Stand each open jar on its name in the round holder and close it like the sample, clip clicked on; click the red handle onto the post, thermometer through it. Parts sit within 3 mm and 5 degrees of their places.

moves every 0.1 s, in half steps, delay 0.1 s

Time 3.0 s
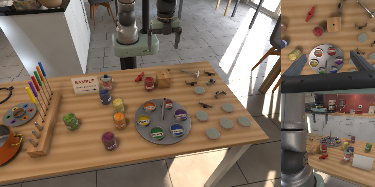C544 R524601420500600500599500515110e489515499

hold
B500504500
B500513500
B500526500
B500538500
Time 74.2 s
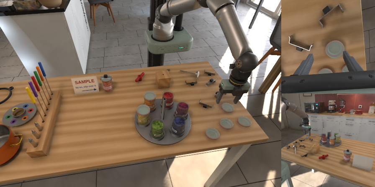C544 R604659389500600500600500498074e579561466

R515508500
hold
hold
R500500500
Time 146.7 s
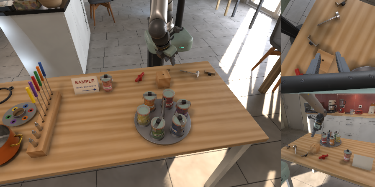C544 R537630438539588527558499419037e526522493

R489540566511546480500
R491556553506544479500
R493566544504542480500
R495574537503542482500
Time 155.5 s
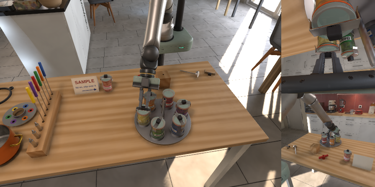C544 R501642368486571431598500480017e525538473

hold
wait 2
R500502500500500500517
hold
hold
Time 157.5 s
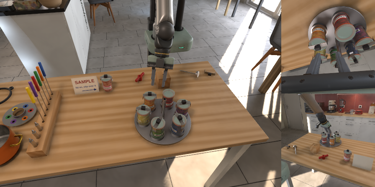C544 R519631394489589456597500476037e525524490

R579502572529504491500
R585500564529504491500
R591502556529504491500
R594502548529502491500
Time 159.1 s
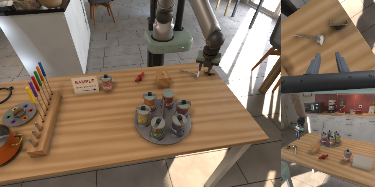C544 R589648442512593534594500466037e541532478

R559548549522502491500
R553542544520504492500e508546458
R545536536517504493500
R531526526511502495500
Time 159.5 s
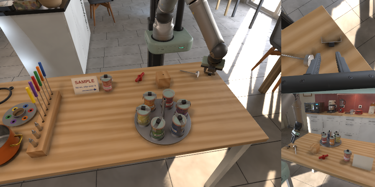C544 R601658452519586548593500463037e544542468

R520516517508500498500
R509508508
R503502503502500499500
R501500502
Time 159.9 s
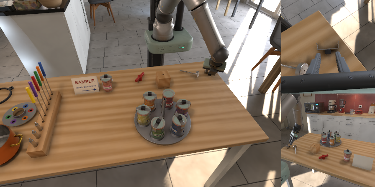C544 R605661455520583552593501463037e546547465

hold
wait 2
R501510504499502498500
R502520508
R503530510
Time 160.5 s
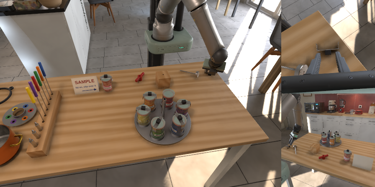C544 R605663456521583552593500462037e545547464

R504532511
R502522508
R501510504
hold
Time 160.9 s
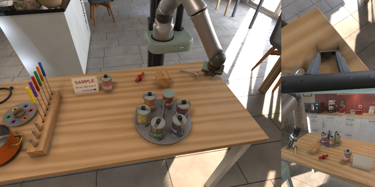C544 R606668458521583552593500462037e547550462

hold
R499500498500500500471
hold
R500500500
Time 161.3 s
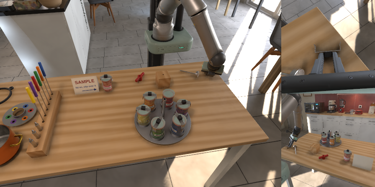C544 R606668458521583552593500462017e547550462

hold
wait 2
R497486497499500503500
R491472492495498504500
R480456483485496505500
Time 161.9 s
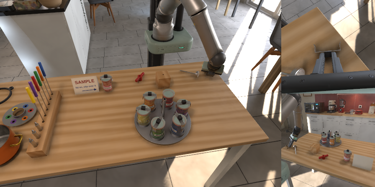C544 R605667457521583551593500462017e547549463

R469444474478494509500
R458432465470492511500
R452428458464492513500
R444424455460492514500
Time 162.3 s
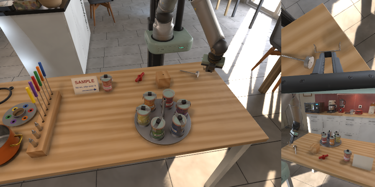C544 R599655452514592538594500466017e546536474

R443424453459490515500
R442428449456490514500
R440434447456490514500
R435448445458490513500
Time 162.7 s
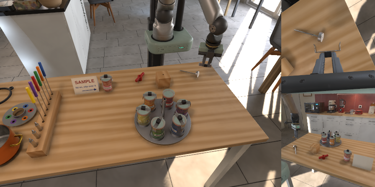C544 R587639441503600507596499473017e546522493

R429464440457490511500
R425480435455490510500
R423488434455492510500
R423496434457492509500
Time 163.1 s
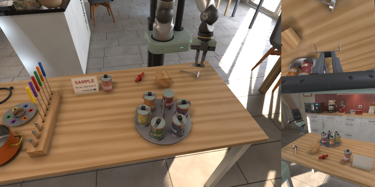C544 R571630428495596474598500481017e544515506

R428500436460492506500
R446500454470492505500e512502498
R469500474482496503500e514502498
R480502483488498502500e520504498
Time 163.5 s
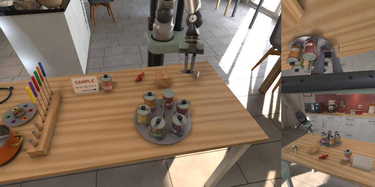C544 R556629415493585448599500487017e545515507

R482502483490498501500
R481504487492498502500e522504495
R480506489492498502500e488502489
R481500485490498501500e455502484
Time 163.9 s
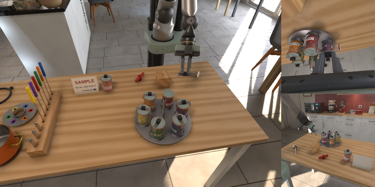C544 R552630411493580441599500489017e550516507

R480496481487498500500e452502486
R484496482487498500500e462504487
R476502478486498502500e456508480
R463508468480496502500e442516468
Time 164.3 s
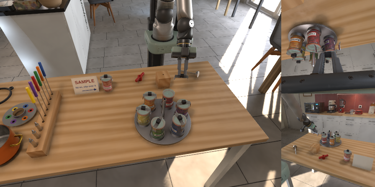C544 R548630408494575434600500490017e541516503

R457508461475494501500
R459510462475492501500
R460514464475492501500e418534458
R462516466475494499500e393546458
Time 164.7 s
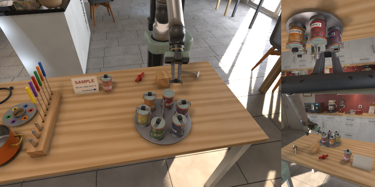C544 R539632400495563423600500494017e528521496

R469514474479496500500e386552468
R478508482485496500500e397548486
R488502489492498500500e432534496
R494500495e464518499
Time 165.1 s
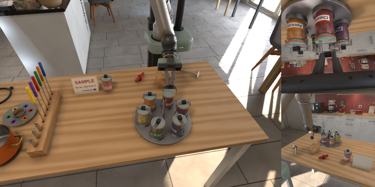C544 R532635394498551414600500498017e505531489

hold
hold
hold
R500506500
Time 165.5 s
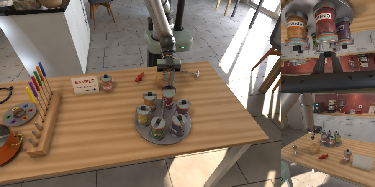C544 R531635394498550413600500498017e501533489

R500512500e483516493
R501520497e467530487
R500528500e461538483
R500524500e466534485
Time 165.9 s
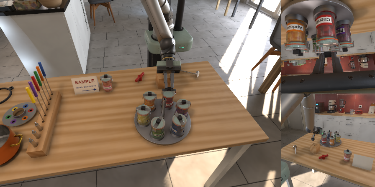C544 R531638393498550414600500497017e497537487

R500518500e476524491
R499516498502500499500e489516491
R501518496506500500500e500508492
R501524496508500500500
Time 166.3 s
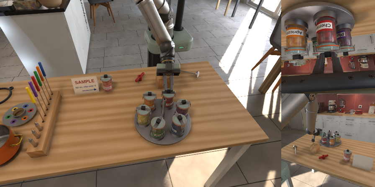C544 R531641393498550414600500498017e492542485

R501528496510500499500
hold
R501522496506500498500
R499508498502500499500
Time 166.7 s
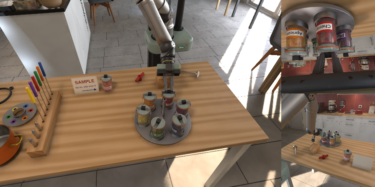C544 R531642393498552414600500497017e492542484

R501496502497500499500
R501488502
R500486500498500501500
R499490498
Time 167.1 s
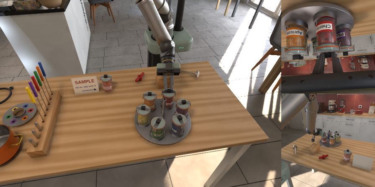C544 R531640394498551414600500498017e492542486

hold
hold
hold
R500506500
R500512500
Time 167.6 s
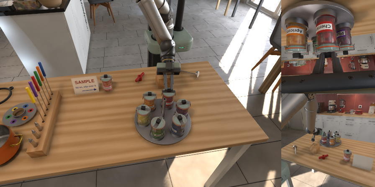C544 R531640393498551414600500497017e492541486

hold
R500502500
hold
hold
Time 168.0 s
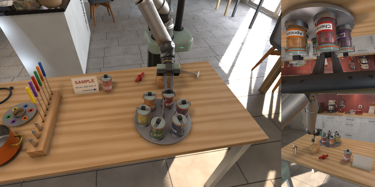C544 R531642393498550414600500497017e491543485

R500500500498500501517
hold
hold
hold
